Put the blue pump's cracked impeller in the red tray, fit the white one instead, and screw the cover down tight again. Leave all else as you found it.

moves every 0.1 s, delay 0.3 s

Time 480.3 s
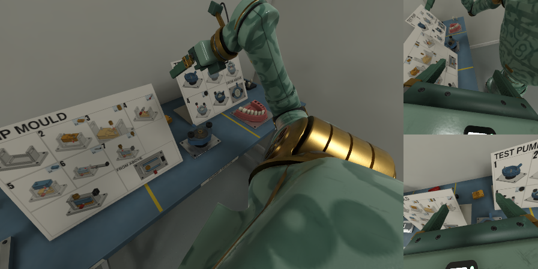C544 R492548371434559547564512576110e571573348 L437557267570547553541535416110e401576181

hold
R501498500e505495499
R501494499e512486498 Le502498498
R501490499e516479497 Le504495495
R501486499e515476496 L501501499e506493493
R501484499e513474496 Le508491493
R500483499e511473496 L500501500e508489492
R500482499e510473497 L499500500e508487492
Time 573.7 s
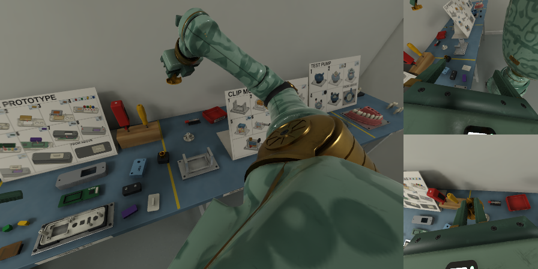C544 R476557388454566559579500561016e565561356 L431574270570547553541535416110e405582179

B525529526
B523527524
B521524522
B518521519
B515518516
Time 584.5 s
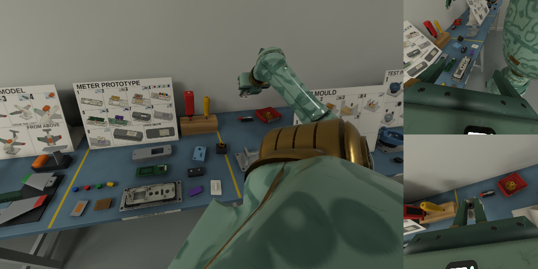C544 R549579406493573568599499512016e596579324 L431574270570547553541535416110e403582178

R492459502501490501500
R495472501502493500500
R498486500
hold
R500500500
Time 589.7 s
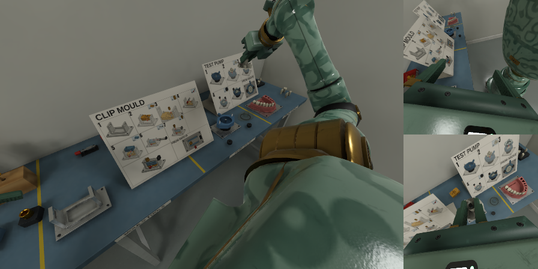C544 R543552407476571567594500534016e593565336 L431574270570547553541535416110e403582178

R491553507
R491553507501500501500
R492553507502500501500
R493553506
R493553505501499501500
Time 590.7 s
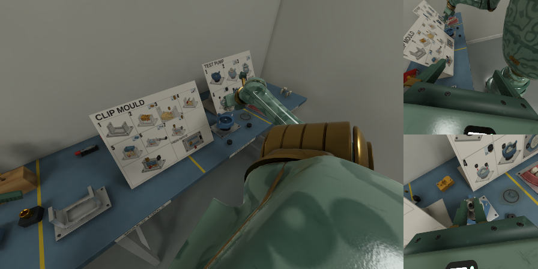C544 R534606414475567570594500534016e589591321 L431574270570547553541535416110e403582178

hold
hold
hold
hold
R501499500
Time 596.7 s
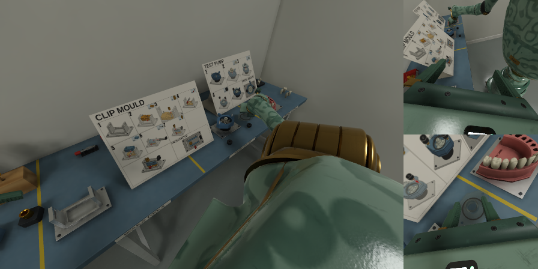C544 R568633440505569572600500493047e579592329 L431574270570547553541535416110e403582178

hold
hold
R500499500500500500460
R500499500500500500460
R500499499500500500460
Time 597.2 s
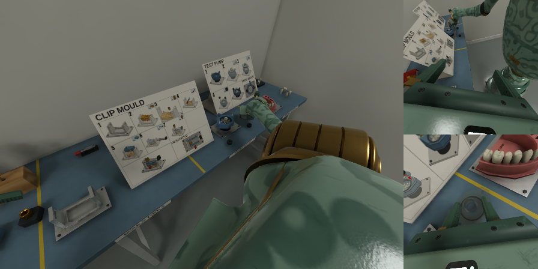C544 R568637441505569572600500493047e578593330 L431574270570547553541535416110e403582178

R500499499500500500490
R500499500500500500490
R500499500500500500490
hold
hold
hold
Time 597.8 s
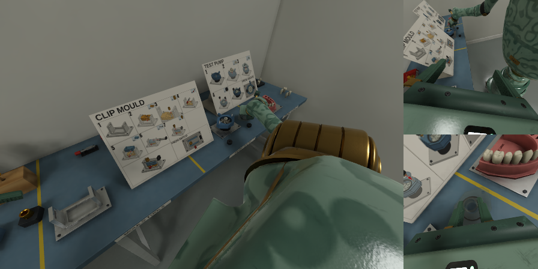C544 R568637441505569572600500493030e578593330 L431574270570547553541535416110e403582178

hold
R498487498501500501500
R495473496500500502500
R489461491500500502500e507498497
R481454487500500502500e505500496
R472458480500500502500e502503495
R465467475e498506495
R459481470e493511493
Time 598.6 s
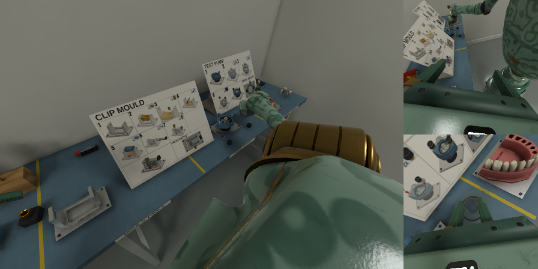C544 R565627439504569573600502493030e580592329 L431574270570547553541535416110e403582178

R455492467500500499500e489514493
R457500468500500498500e488514493
R462505472499500498500e487513495
R474509481499500498500
R486511490
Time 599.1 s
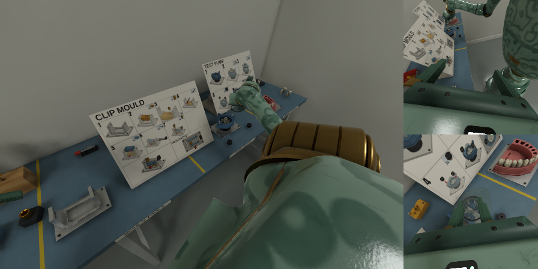C544 R546612424504568573600503493030e579597325 L431574270570547553541535415110e403582178

R494507496500499500500
hold
hold
hold
R500504499
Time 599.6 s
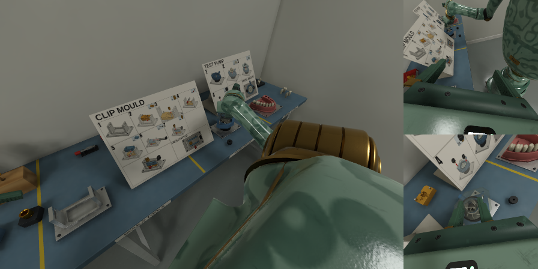C544 R534616415505568573600500493030e575601323 L431574270570547553541535416110e403582178

R501507499499500501500
R501507500
R500507500
R500508500
R500508500
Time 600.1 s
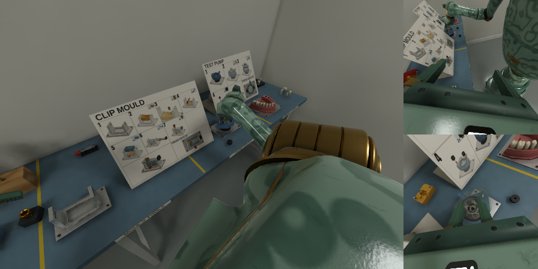C544 R534618415504569572600501493030e575601322 L431574270570547553541535416110e403582178

R500508499
R500509499
R500506500
hold
hold
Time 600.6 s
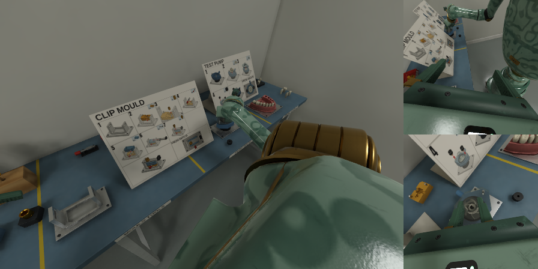C544 R534622415505569572600501493030e575602321 L431574270570547553541535416110e403582178

hold
R500501500500500501517
hold
hold
hold
hold
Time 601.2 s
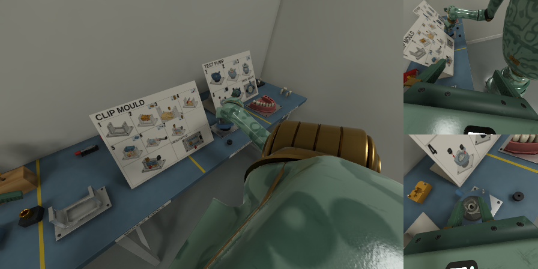C544 R534623415505569572600500493047e575602321 L431574270570547553541535416110e403582178

hold
R500489499
R501479499499499499493
R501480496495495495500e500493510
R500486491489489490500e503489513
R501492480481479484500e510481516
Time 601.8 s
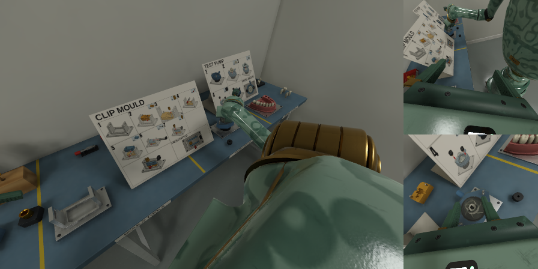C544 R534621415504569572600501493047e576602321 L431574270570547553541535416110e403582178

R503495470476471481500
R503503461472466482500
R504513456469463485500
R503524456469464489500e512483506
R502531458471467494500
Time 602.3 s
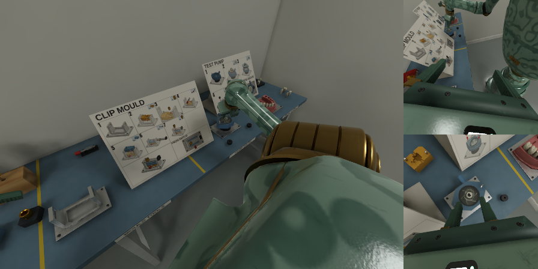C544 R535615405502587550592479532040e580594328 L431574270570547553541535416110e403582178

R501529468478477498500
R501522478485486500500
R501511489492494500500
hold
hold
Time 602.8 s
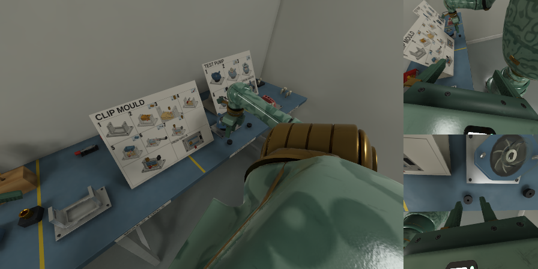C544 R536628385500600505557496582040e585586330 L431574270570547553541535416110e403582178

R501511499500510500500
R502521499500518500500
R501523499500514500500e494515491
R501518499500506500500
R500511499
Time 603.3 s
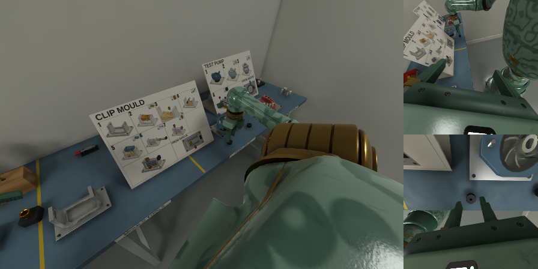C544 R537633383500600500562500579040e585586330 L431574270570547553541535416110e403582178

R500505500501500500460
hold
R500500500500500500500
hold
hold
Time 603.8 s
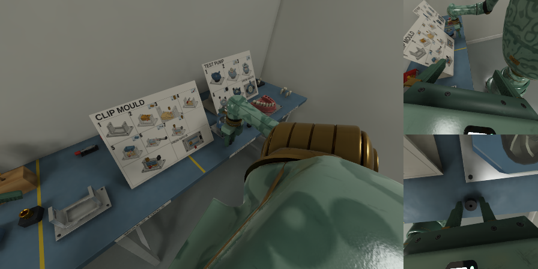C544 R537640383500600500569500573025e583592327 L431574270570547553541535416110e403582178

hold
R500489501500499500500
R498477503500497500500
R494467509500495500500
R490462516500493500500
R487464524500492500500e489474529
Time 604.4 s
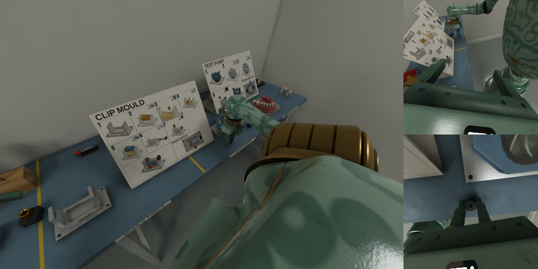C544 R537638383500600500568500573025e583590328 L431574270570547553541535416110e403582178

R485471529500492500500e483477529
R484482532500492500500e478482527
R485493532500493501500e474491522
R488499528501495501500
R491502520501497500500
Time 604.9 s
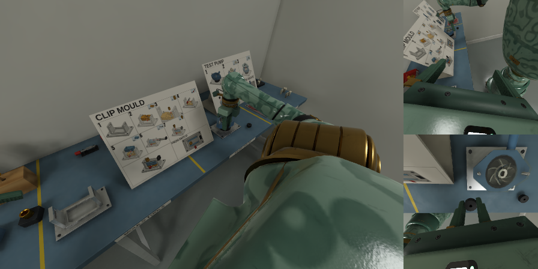C544 R531621393500600500558500581025e580577341 L431574270570547553541535416110e403582178

R495502510501498500500
R498501503
hold
hold
R501503499500499500500
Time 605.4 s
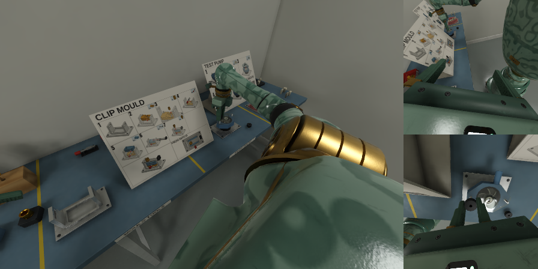C544 R525619406500600500551500586025e569575349 L431574270570547553541535416110e404582178

R501506499500498500500
R501506499
R500506499
R500506499
R500505500500504500500
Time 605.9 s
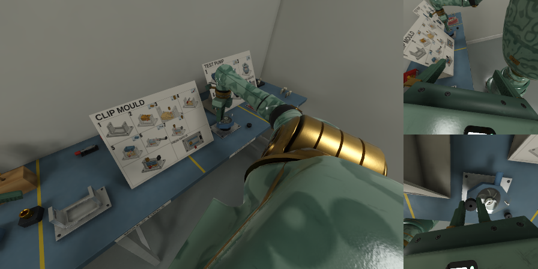C544 R525621406500600500550500587025e569576348 L431574270570547553541535416110e403582178

R500503499500524500500
R500503499500547500500
R500503499499557501500e504495501
R500503499500559501500
R500503499500559501500
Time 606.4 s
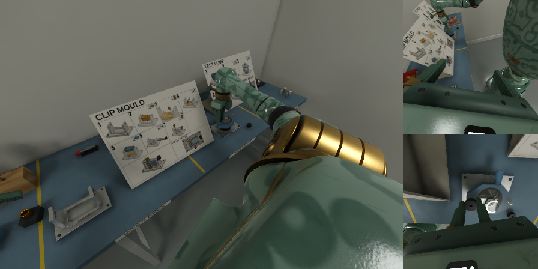C544 R525623406500600500562500578025e568576349 L431574270570547553541535416110e403582178

R500503499499559501500e503493501
R500503499499559501500
R500503499499560501500
R500503499499560501500
R499503499500560501500e503494501
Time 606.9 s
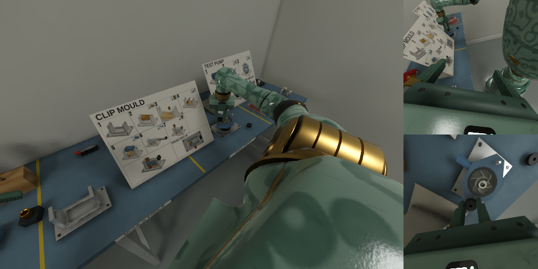C544 R525623406500600501598500482025e571572350 L431574270570547553541535416110e403582178

R499503499500560501500
R499503499500559502500
R500503499500560502500
R500503499500560501500e502494501
R500503499500560501500
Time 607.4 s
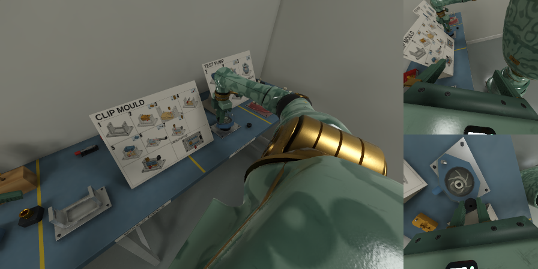C544 R525623406501600500527500404025e572567351 L431574270570547553541535416110e403582178

R500503499500560501500
R500503499499559501500
R500503499499559501500
R500503499499559501500
R500503499499559501500
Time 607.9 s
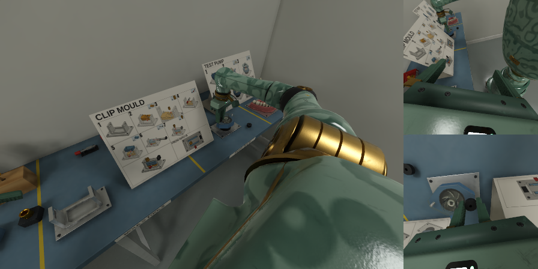C544 R525623406500600501425501434025e573562352 L431574270570547553541535416110e403582178

R500503499500560501500e501497500
R500503499500560501500
R500503499500560501500
R500503499500555501500
R500503499500535501500
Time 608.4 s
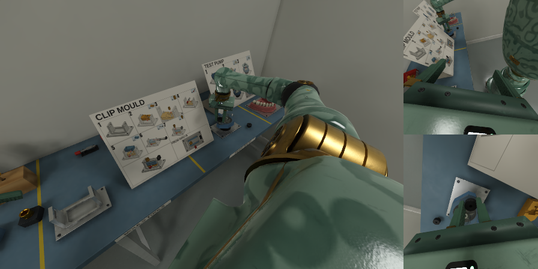C544 R525623406501600500407500538025e573558353 L431574270570547553541535416110e404582178

hold
hold
hold
R500503499500501501510
R500503499500501501508
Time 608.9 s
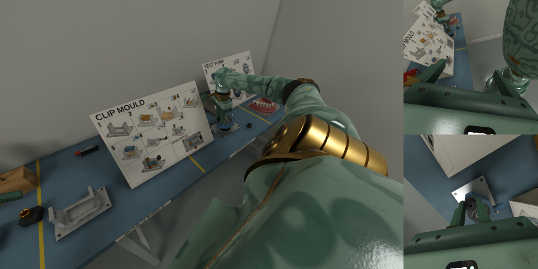C544 R525623406501600500458500591025e573557353 L431574270570547553541535416110e403582178

hold
hold
R500499499500487500500
R500499499500463500500
R500499500500447500500
